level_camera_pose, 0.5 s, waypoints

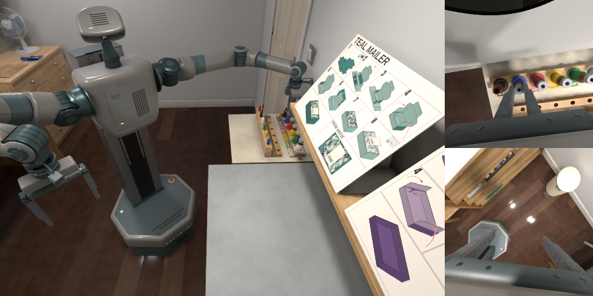R -458 621 428, 0 100 0, -73 0 -68, 128. L 388 768 1175, 1 100 0, 3 0 -100, 25. Base. Camera 856, 0 66 75, 100 0 0
R385655357500600500427500432128 L597692544501600500503500400025 B500500500

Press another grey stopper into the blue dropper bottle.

R386655357500600500427500432128 L597689544500600500503500400000
